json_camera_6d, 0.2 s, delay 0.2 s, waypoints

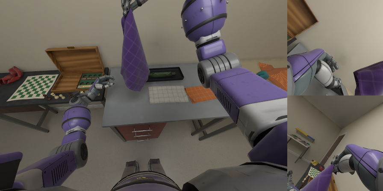R -58 -301 341, -66 42 63, -75 -39 -53, 0, tips 15 48 124, 28 50 126, 7 52 126, -10 43 56. L -197 -91 594, 98 -21 3, 19 82 -54, 26, tips 15 -26 124, 24 -67 125, 6 -67 125, -10 -40 66. Base. Head -5 55. Camera 1424, 0 -58 -82
{"right": {"position": [-0.058, -0.301, 0.341], "rotation": [-0.026, 0.819, -0.574, -0.753, -0.394, -0.527], "gripper": 0.000, "thumb": [0.015, 0.048, 0.124], "index": [0.028, 0.050, 0.126], "middle": [0.007, 0.052, 0.126], "ring": [-0.010, 0.043, 0.056]}, "left": {"position": [-0.197, -0.091, 0.594], "rotation": [-0.085, -0.534, -0.841, 0.194, 0.819, -0.539], "gripper": 0.026, "thumb": [0.015, -0.026, 0.124], "index": [0.024, -0.067, 0.125], "middle": [0.006, -0.067, 0.125], "ring": [-0.010, -0.040, 0.066]}, "base": [0.000, 0.000, 0.000], "head": [-0.086, 0.958]}

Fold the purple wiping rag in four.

{"right": {"position": [-0.058, -0.319, 0.329], "rotation": [-0.199, 0.801, -0.564, -0.729, -0.506, -0.461], "gripper": 0.000, "thumb": [0.018, 0.076, 0.110], "index": [0.019, 0.035, 0.119], "middle": [0.005, 0.038, 0.118], "ring": [-0.010, 0.042, 0.056]}, "left": {"position": [-0.177, -0.049, 0.601], "rotation": [-0.251, -0.477, -0.842, 0.285, 0.795, -0.536], "gripper": 0.026, "thumb": [0.015, -0.026, 0.124], "index": [0.024, -0.067, 0.125], "middle": [0.006, -0.066, 0.125], "ring": [-0.010, -0.041, 0.065]}, "base": [0.000, 0.000, 0.000], "head": [-0.086, 0.958]}
